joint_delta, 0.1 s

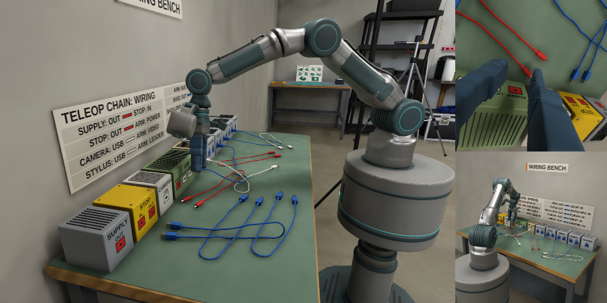R joints -40 48 67 16 61 13, 537 498 923, -9 24 -97, -32 91 26, 34. Torso joints 117. Base. Camera 93 1097 1239, 46 -82 -34, -87 -49 0

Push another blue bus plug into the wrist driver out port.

R452540424498518548503 B500500500
